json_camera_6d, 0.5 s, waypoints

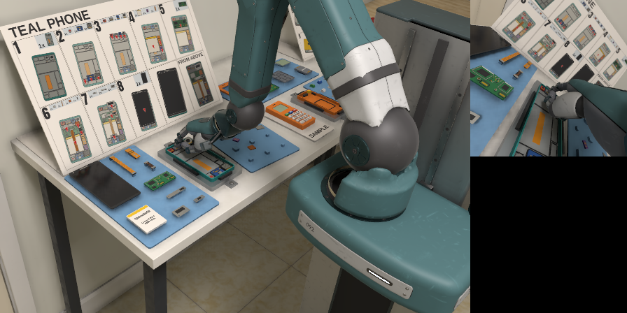R -91 3 1175, -14 75 65, -61 -58 53, 0, tips 33 78 95, 29 111 121, 5 40 64. Base. Camera 1507, 7 -81 -58
{"arm": {"position": [-0.091, 0.003, 1.175], "rotation": [-0.776, 0.323, -0.542, -0.614, -0.582, 0.533], "gripper": 0.000, "thumb": [0.033, 0.078, 0.095], "index": [0.029, 0.111, 0.121], "middle": [0.005, 0.040, 0.064]}, "base": [0.000, 0.000, 0.000]}

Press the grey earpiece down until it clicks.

{"arm": {"position": [-0.089, 0.021, 1.184], "rotation": [-0.775, 0.323, -0.543, -0.615, -0.581, 0.533], "gripper": 0.000, "thumb": [0.033, 0.078, 0.094], "index": [0.029, 0.110, 0.121], "middle": [0.005, 0.040, 0.064]}, "base": [0.000, 0.000, 0.000]}
